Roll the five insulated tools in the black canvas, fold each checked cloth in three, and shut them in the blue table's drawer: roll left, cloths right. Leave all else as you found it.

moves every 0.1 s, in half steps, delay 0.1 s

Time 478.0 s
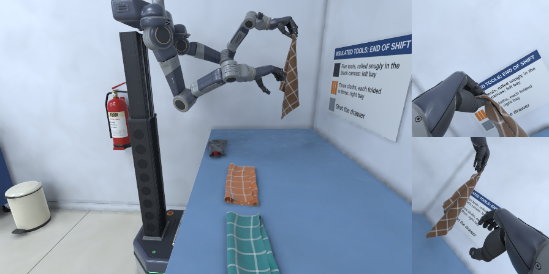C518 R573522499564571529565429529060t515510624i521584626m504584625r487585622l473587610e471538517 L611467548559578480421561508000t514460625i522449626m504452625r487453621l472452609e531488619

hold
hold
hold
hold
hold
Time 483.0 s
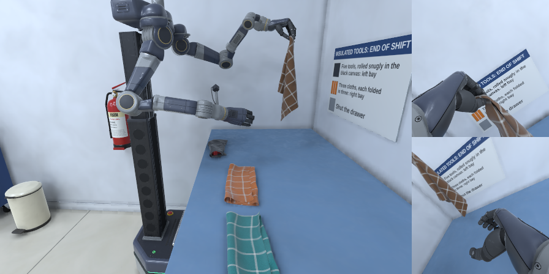C518 R540557506534538586593500464060t515510624i521584625m504584625r487585622l473587610e420533473 L608470548554581477421558520000t514460625i522449626m504452625r487453621l472452609e530489623

L475518509509528509500
L475518507509528509500
L475516507511528509500
L477516507511528509500
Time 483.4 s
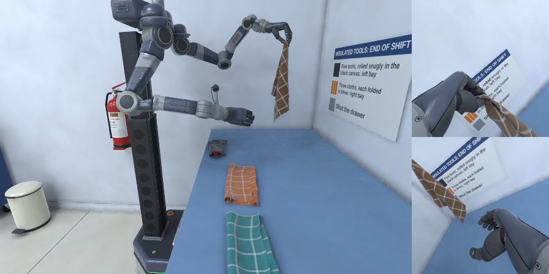C518 R540557506534538586593500464060t515510624i521584625m504584625r487585622l473587610e421533473 L602474550543586473424550541000t514460625i522449626m504452625r487453621l472452609e528489628

L476516505509528511500e496492517
L476516505509528511500
L476514505511528509500
L476514505511528507500
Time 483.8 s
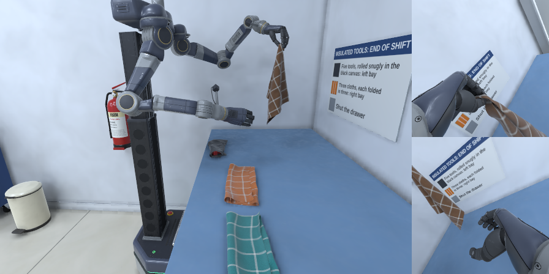C518 R540557506534538586593500464060t515510624i521584625m504584625r487585622l473587610e421534473 L597478551531591473432541560000t514460625i522449626m504452625r487453621l472452609e527488632

L476514505509528505500
L476514505508530503500
L476514503508530503500
L478514502508528503500
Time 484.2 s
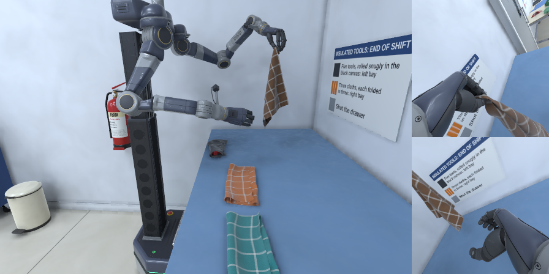C518 R540557506534538586593500464060t515510624i521584625m504584625r487585622l473587610e420534473 L592482551522594474446534577000t514460625i522449626m504452625r487453621l472452609e527488632

L478514502508528503500
L476512503510530503500
L476512503510530503500e506486495
L478512500508530503500
